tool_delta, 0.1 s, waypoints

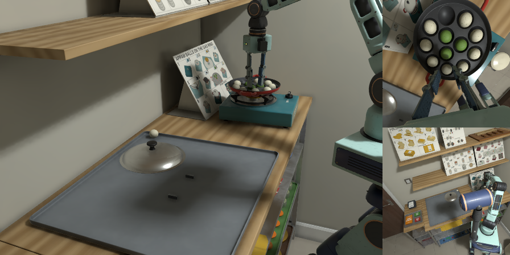R 249 418 1458, 0 100 0, 93 0 37, 38. Base. Camera 595, -1 39 92, 100 2 0

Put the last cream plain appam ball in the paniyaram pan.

R494487490500499500504 B500500500
